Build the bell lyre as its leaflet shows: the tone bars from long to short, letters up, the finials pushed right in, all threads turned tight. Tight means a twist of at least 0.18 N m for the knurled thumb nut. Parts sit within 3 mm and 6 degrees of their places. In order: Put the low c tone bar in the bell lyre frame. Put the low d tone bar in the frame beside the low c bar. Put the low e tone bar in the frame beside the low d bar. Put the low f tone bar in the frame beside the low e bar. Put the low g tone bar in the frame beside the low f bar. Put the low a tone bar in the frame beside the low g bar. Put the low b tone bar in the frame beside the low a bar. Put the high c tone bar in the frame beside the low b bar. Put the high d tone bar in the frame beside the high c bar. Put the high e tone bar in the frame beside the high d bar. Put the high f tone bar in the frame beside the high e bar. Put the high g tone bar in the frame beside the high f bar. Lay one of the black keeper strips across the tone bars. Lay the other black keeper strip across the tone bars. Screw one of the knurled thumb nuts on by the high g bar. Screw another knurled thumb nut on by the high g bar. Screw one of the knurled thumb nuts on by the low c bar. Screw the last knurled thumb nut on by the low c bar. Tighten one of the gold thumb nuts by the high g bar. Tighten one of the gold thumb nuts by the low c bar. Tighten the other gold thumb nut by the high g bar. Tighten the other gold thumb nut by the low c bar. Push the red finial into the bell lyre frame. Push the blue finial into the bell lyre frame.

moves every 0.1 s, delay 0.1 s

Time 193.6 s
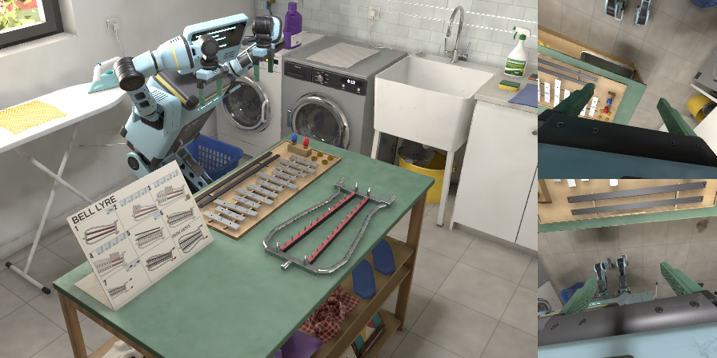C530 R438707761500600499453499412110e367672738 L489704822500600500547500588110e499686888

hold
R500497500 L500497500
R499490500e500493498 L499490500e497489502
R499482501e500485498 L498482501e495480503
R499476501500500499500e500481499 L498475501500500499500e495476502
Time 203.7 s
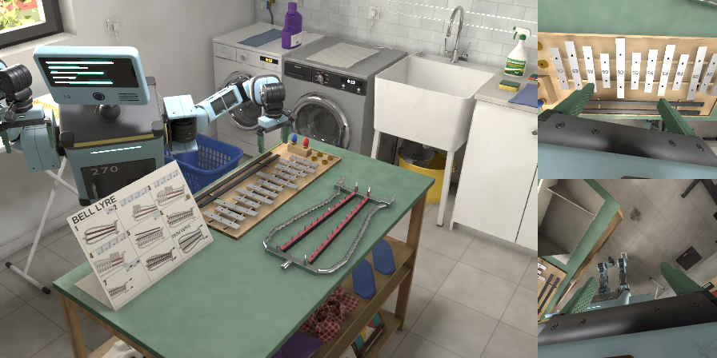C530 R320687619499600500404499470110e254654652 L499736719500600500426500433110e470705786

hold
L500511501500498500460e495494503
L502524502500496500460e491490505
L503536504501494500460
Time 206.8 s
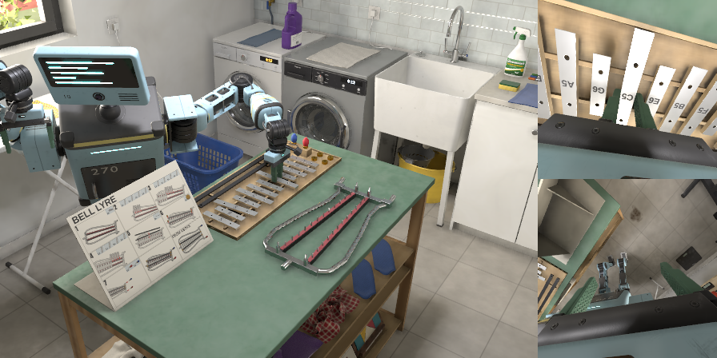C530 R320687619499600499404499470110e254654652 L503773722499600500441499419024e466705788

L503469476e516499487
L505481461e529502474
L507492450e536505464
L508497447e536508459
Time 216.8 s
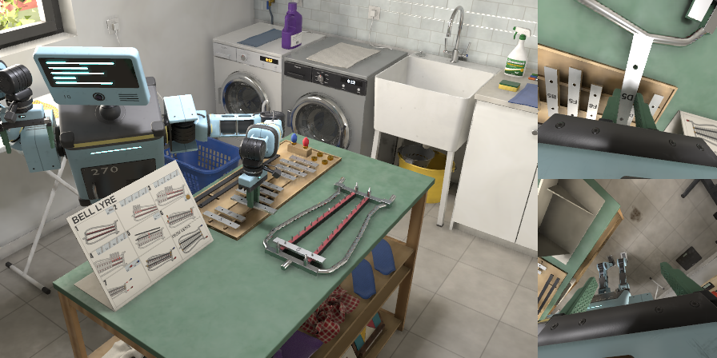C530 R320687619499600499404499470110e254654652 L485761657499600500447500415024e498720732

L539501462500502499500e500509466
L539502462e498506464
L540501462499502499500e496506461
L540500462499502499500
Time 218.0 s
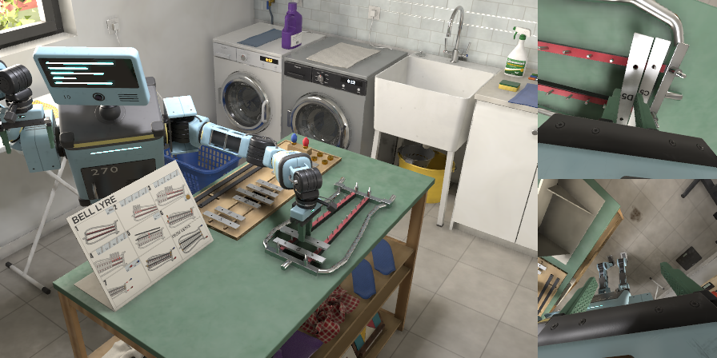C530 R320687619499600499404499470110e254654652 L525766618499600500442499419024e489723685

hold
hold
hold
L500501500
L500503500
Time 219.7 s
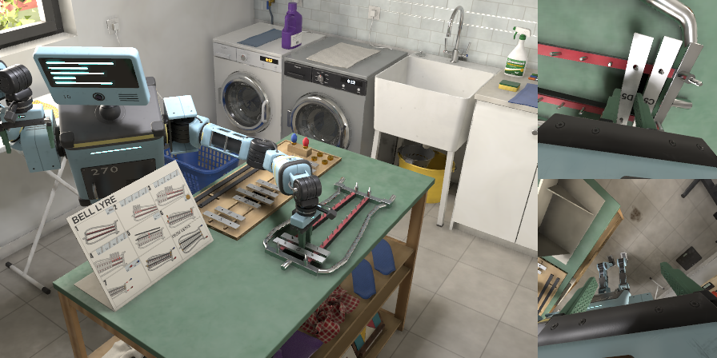C530 R320687619499600499404499470110e254654652 L526773618500600500442500419024e489726686

L500501500500501500510
L500501500500500500503
L499499499500500500500
L500497500
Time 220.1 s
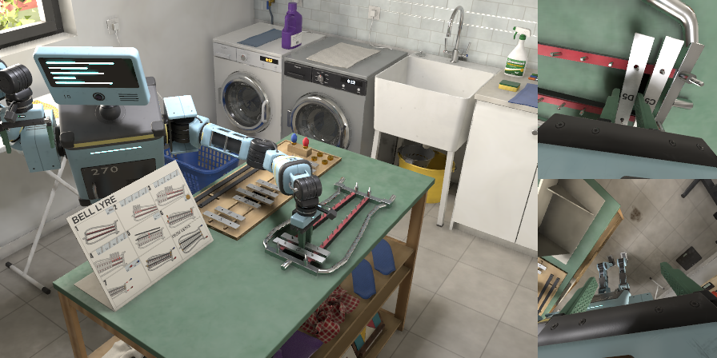C530 R320687619499600499404499470110e254654652 L526773618500600500442500419027e489726685

L500495500
L500493500
L500491500
L501489500
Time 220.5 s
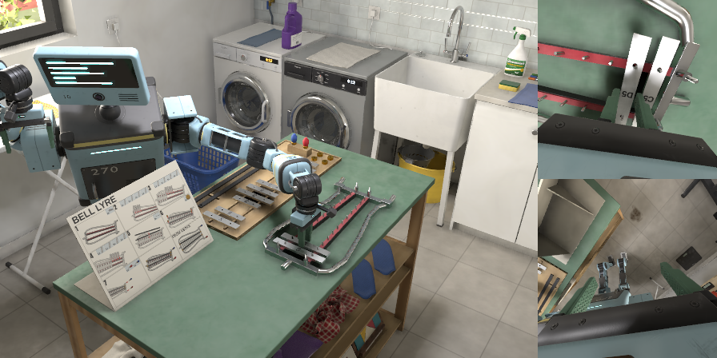C530 R320687619499600499404499470110e254654652 L526770618500600500442500419027e489725685

L501485504
L500480511
L500481524
L500488540
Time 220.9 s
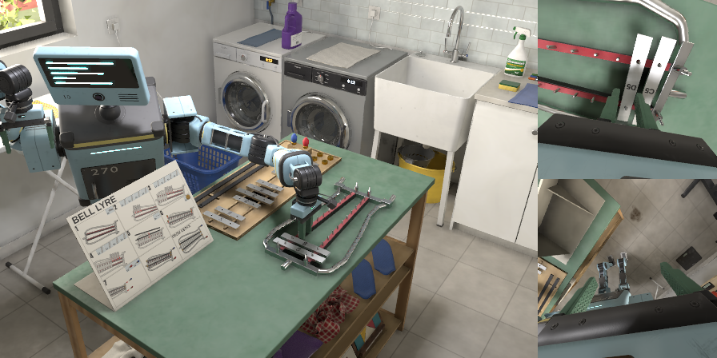C530 R320687619499600500404499470110e254654652 L526764622500600500441500419027e490723687

L501495550
L501499554
L500500553
L500500553
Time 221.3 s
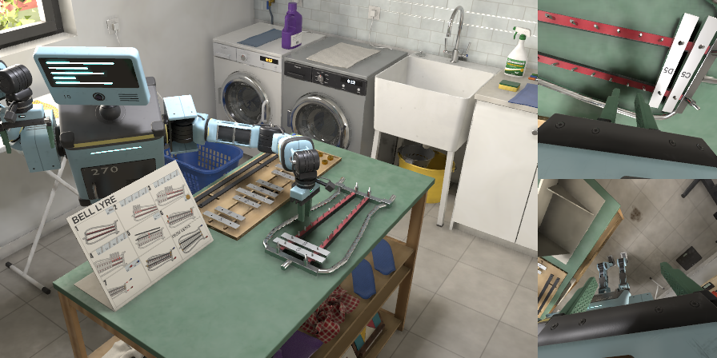C530 R320687619499600500404499470110e254654652 L526761646501600500442500419027e498723716

L500500553
L500500553
L500500553
L501500553
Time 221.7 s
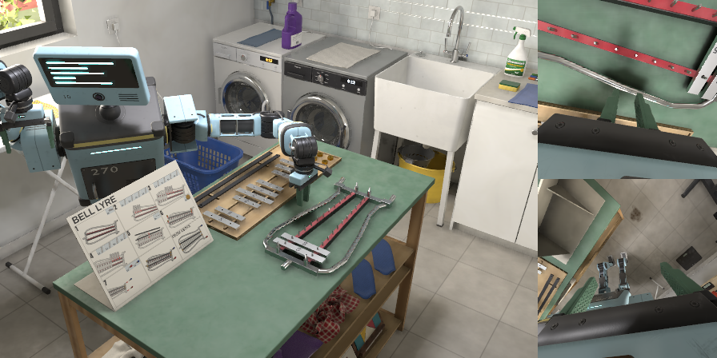C530 R320687619499600500404499470110e254654652 L526761669500600500442500419027e497718739

L501500553
L500499553e484483546
L500499553
L501500552
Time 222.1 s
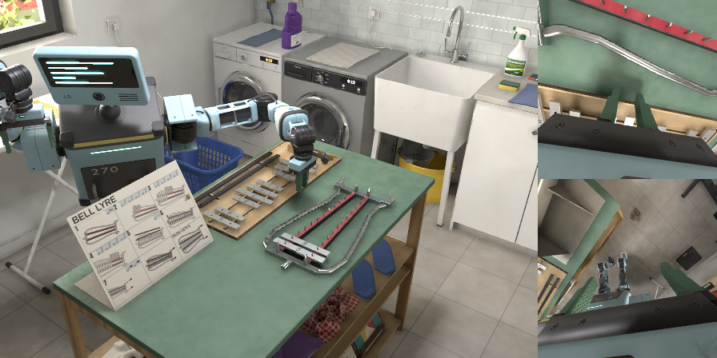C530 R320686619499600499404499470110e254654652 L525761689500600500442500419027e493711755

L501500553
L501499552e476489535
L500500553e474492534
L500500553e473494532
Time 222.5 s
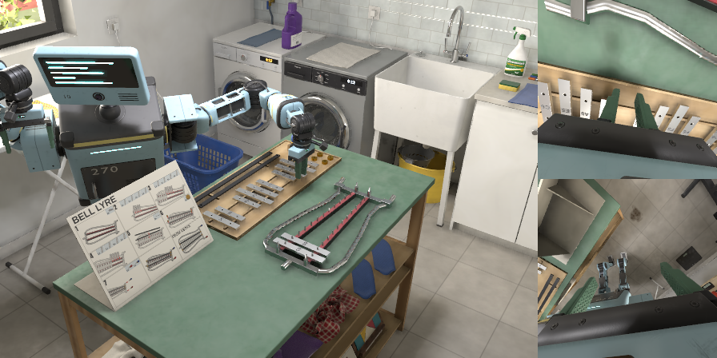C530 R320687619499600500404499470110e254654652 L525761715500600500442500419027e479704776

L501500553e473493528
L501500552e473496526
L501502552501501500500e474498523
L501507551e476501520
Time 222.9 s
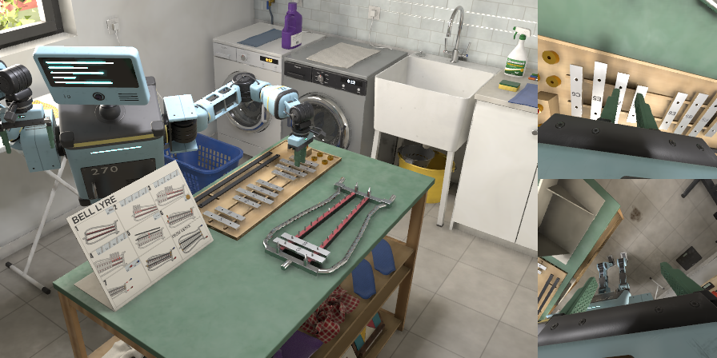C530 R320686619499600500404499470110e254654652 L525762735499600500441499419027e470703785

L500513543
L500516529
L500513516
L501506506
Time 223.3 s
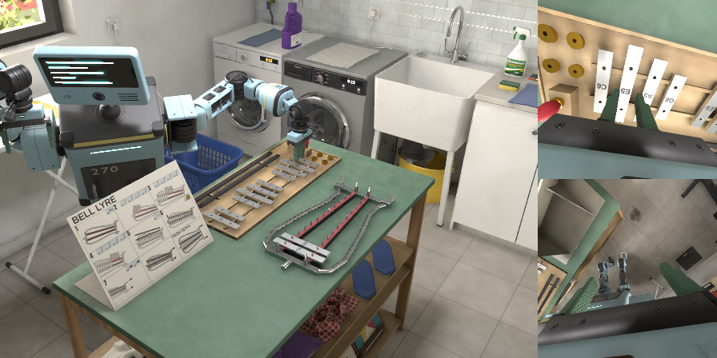C530 R320686619499600499404499470110e254654652 L525767751499600500441500419027e462703792

hold
L500500500
hold
L498503500500499499510
L496509499
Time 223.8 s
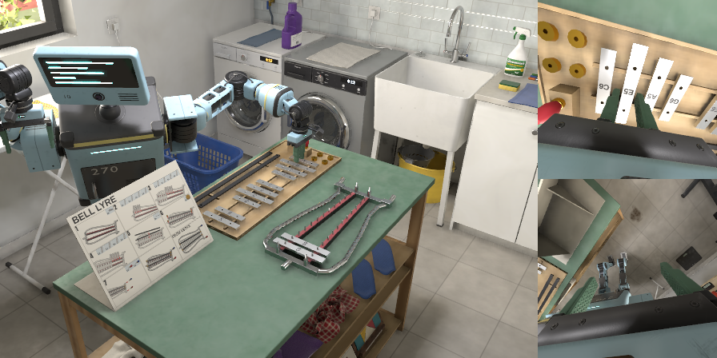C530 R320687619499600499404499470110e254654652 L525768752500600500441500419027e461704792

L496513500
L498514501
L499512500
L500508499
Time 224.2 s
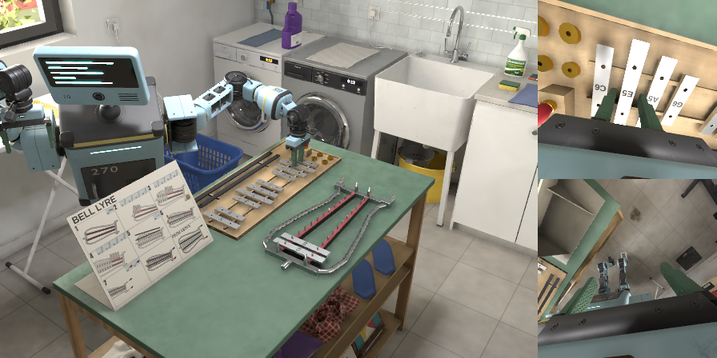C530 R320687619499600499404499470110e254654652 L524774752500600500442500419037e461705793

L500504500
hold
L500500500
hold
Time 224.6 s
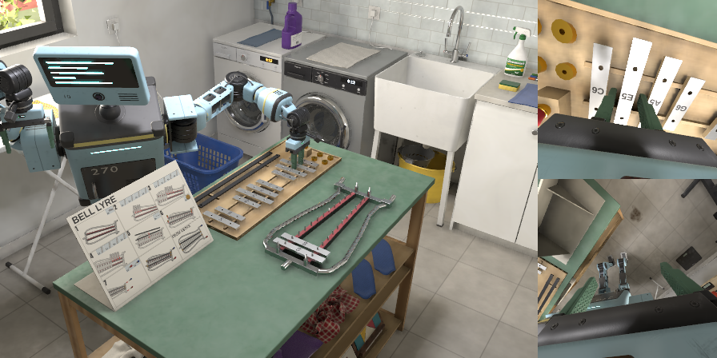C530 R320687619499600499404499470110e254654652 L524775751500600500441500419037e461705793

hold
L500500500500500500463
hold
hold
hold
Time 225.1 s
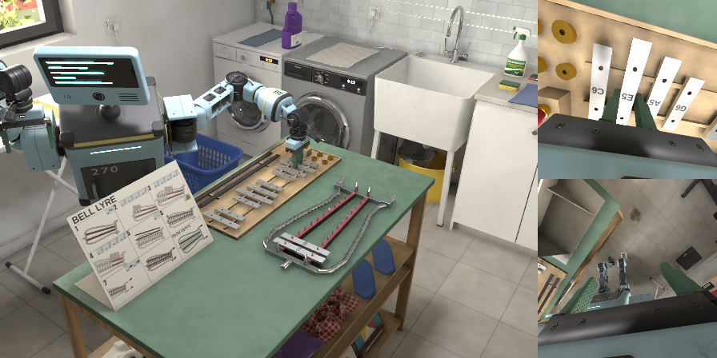C530 R320687619499600499404499470110e254654652 L524775751500600500441500419024e461705793

L500496500e499502501
L500490500e499501501
L500480496e499496500
L500468490e502492497
L501468477
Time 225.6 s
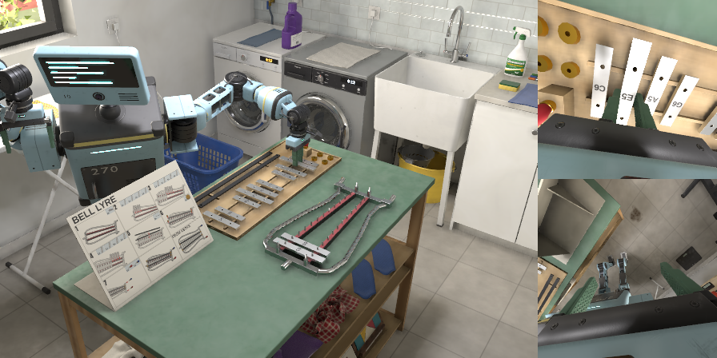C530 R320686619499600499404499470110e254654652 L524771751500600500442500419024e460705793

L502479461
L502491450
L502497447e528503477
L502499448e529506474
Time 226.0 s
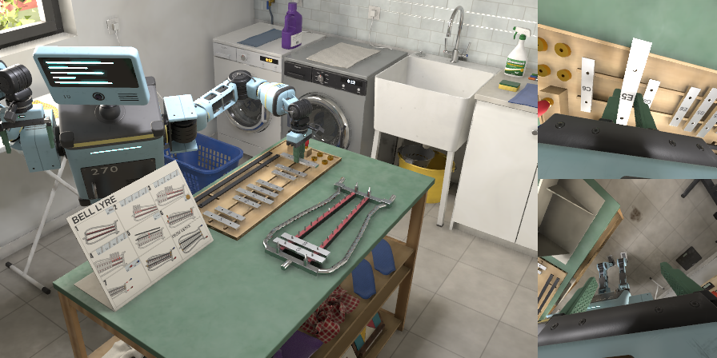C530 R320687619499600499404499470110e254654652 L525761733500600501441501419024e471702784

L503500447e529506471
L502501447e528508469
L502500447e528511466
L502500448
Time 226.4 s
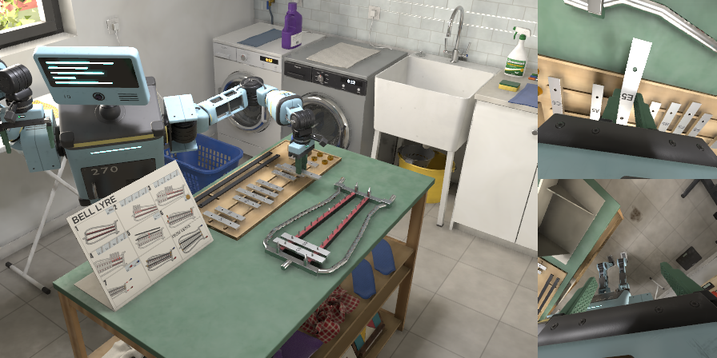C530 R320687619499600499404499470110e254654652 L526761713500600501441501419024e480704774

L502500447
L502501447
L502500447
L502500448
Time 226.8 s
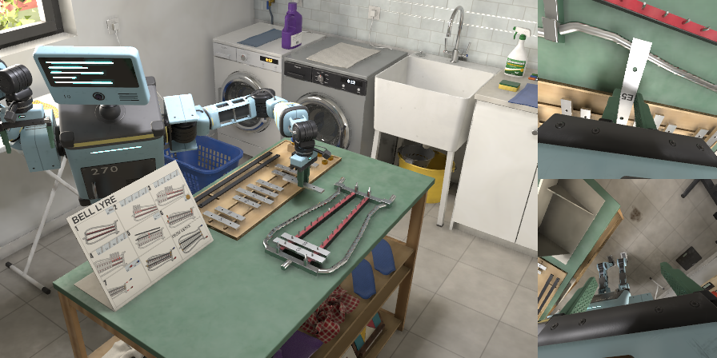C530 R320687619499600499404499470110e254654652 L527761690500600501441501419024e491710757

L502500448
L502500447
L502500447
L502500447e503513445
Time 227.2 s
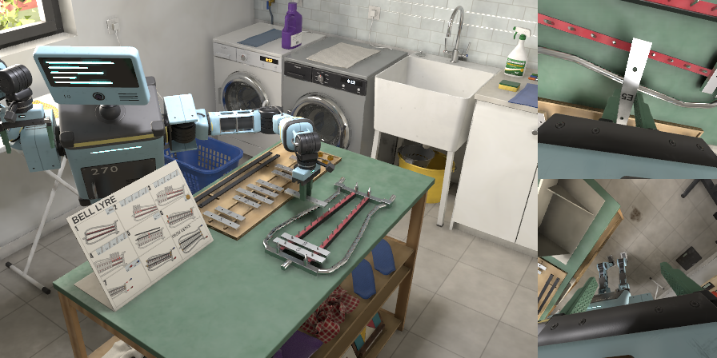C530 R320687619499600499404499470110e254654652 L528761667500600501441501419024e498719736

L502500447e499508444
L502499447
L502500447499500500500
L502504451
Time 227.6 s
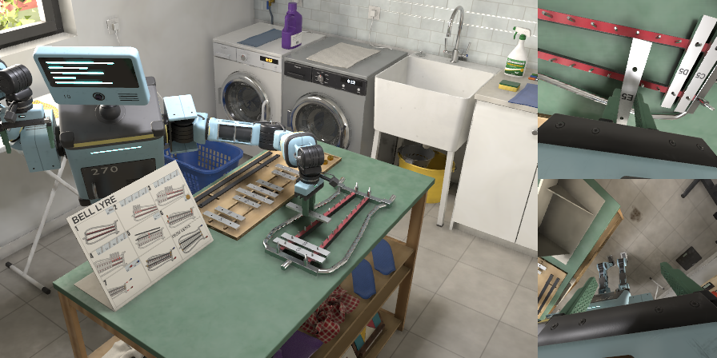C530 R320687619499600499404499470110e254654652 L530761641500600501442500419024e497723705

L503511458500500499500
L503514472
L502513488
L501510498
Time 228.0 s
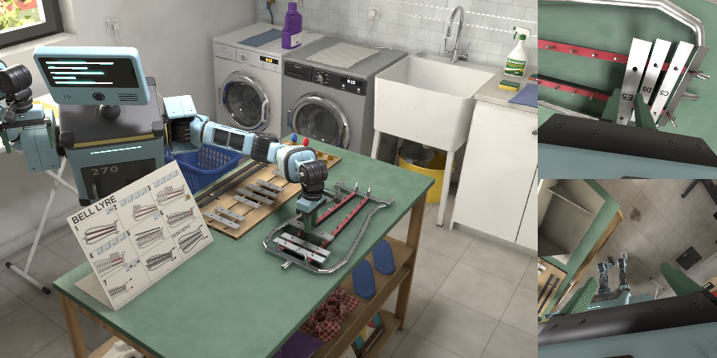C530 R320687619499600499404499470110e254654652 L530765626500600501442500419024e492724691

hold
hold
hold
hold
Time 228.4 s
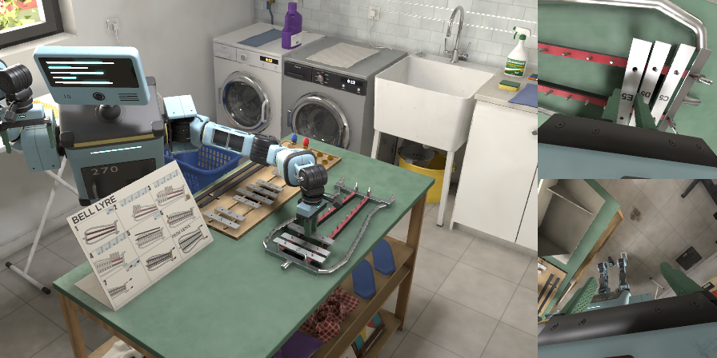C530 R320687619499600499404499470110e254654652 L531767625500600500442500419024e492725691

L501501500
L501503500
L500504500
L500505500
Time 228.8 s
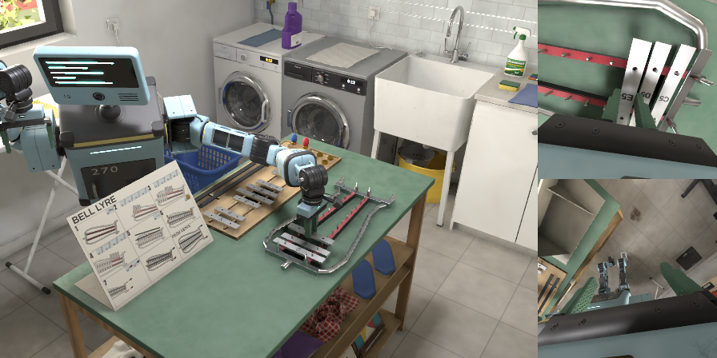C530 R320687619499600499404499470110e254654652 L531768625500600500442500419024e492725690

L501505500
L501505500
L500504501
L500504501
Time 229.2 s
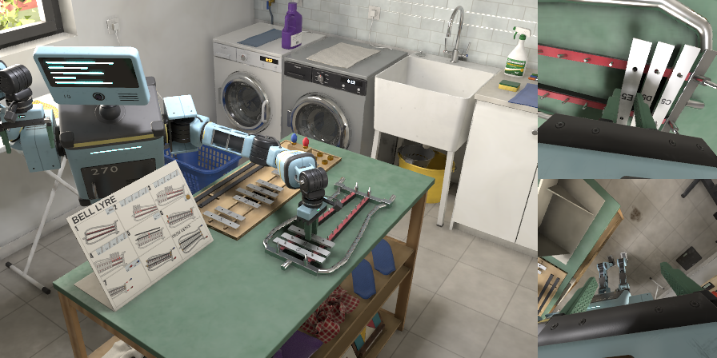C530 R320687619499600499404499470110e254654652 L531770625500600500441500419024e492726691

L500505501
L500505500
L500504500
L500504500
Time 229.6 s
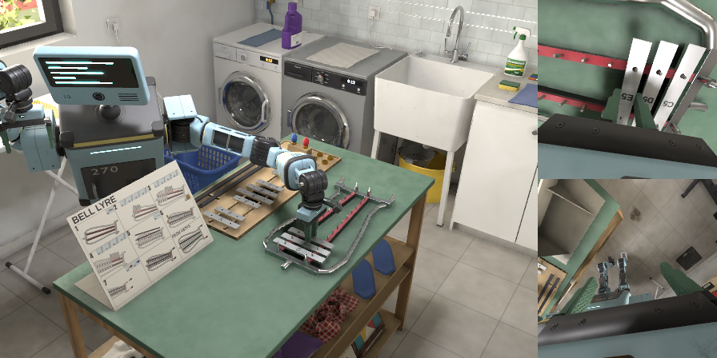C530 R320687619499600499404499470110e254654652 L531772626500600500442500419024e492727691

hold
hold
hold
L500501500500500500510
L500501500500500500503
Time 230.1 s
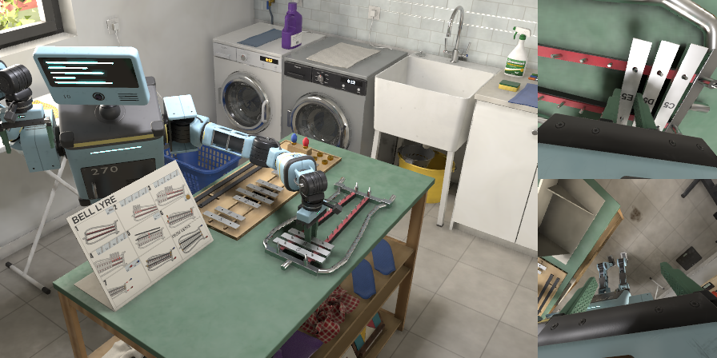C530 R320687619499600499404499470110e254654652 L531773626500600500442501419024e492727691

L500500500
L500498499
L500495500
L500493500
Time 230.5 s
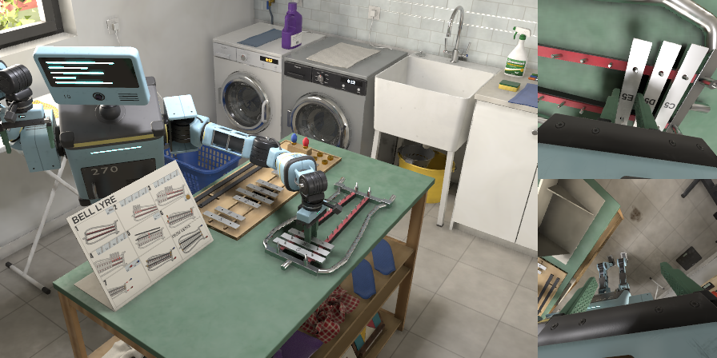C530 R320687619499600499404499470110e254654652 L531773626500600500442501419027e492727691

L500491500
L500489500
L498485503
L494479509
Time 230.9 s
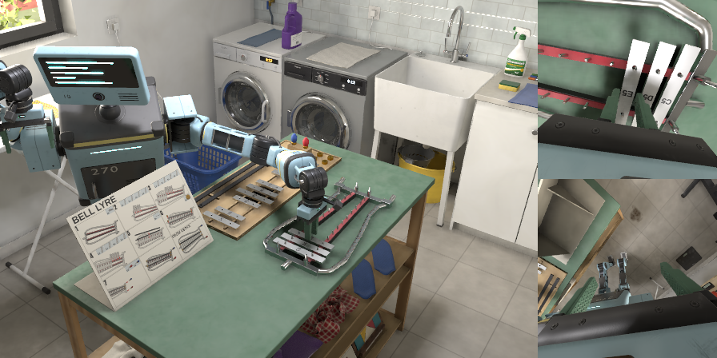C530 R320687619499600499404499470110e254654652 L531768626500600500442501419027e492725691

L487481519
L479488530
L473496538500500501500
L471499541
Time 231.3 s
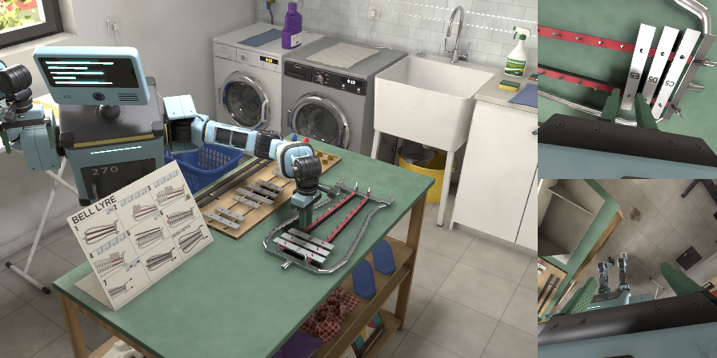C530 R320687619499600500404499470110e254654652 L524762635501600500441501419027e497725708

L470500542
L470500542
L470500542
L470500542
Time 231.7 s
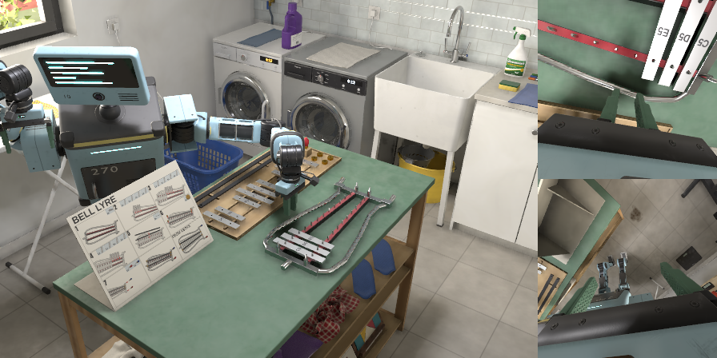C530 R320687619499600500404499470110e254654652 L511762653501600500441501419027e499721730

L470500541
L470500541
L470500541
L471500541e485482543
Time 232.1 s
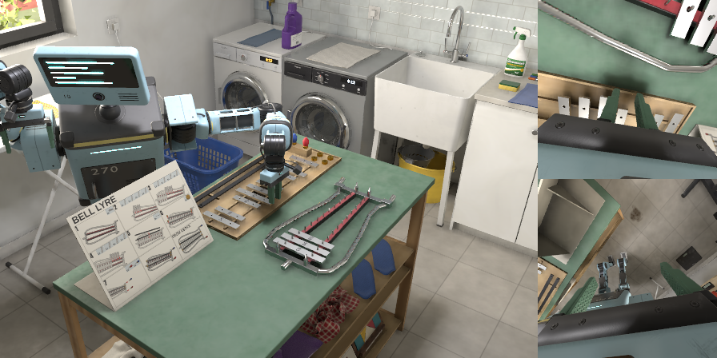C530 R320687619499600500404499470110e254654652 L499761669501600500441501419027e496715745

L471503541e482483542
L471508540e479483542
L475513535e480485535
L482515525500501501500e485491523
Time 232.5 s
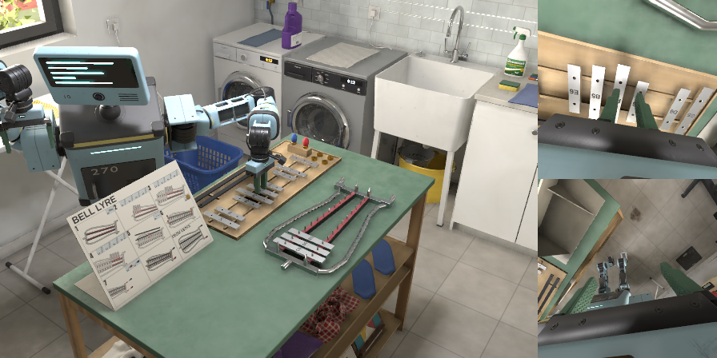C530 R320687619499600500404499470110e254654652 L485764688501600500442501419027e486705766

L490513514
L496508506500500501500
hold
hold
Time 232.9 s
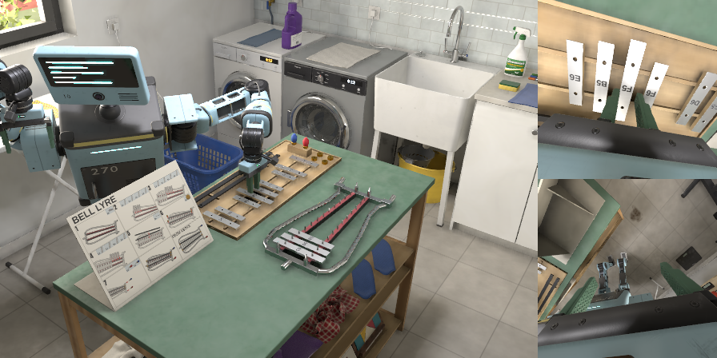C530 R320687619499600499404499470110e254654652 L481768694500600500441500419027e484704770

hold
L501505499500500500511
L503510499500500499500
L502513500
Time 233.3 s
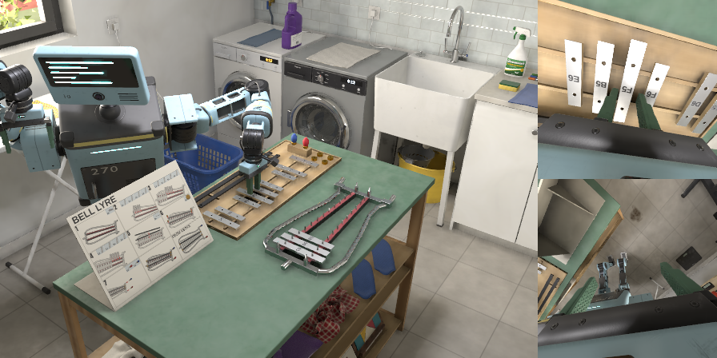C530 R320687619499600499404499470110e254654652 L481770693500600500441500419038e484704770

L501513500
L500510500
L500506500
hold
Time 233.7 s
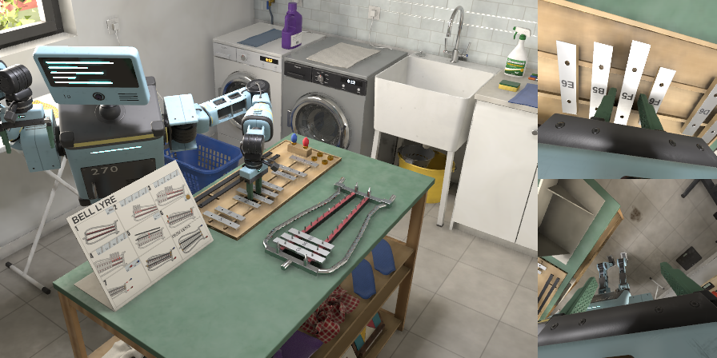C530 R320687619499600499404499470110e254654652 L482775693500600500441500419038e484704769

hold
hold
L500500500500500500462
hold
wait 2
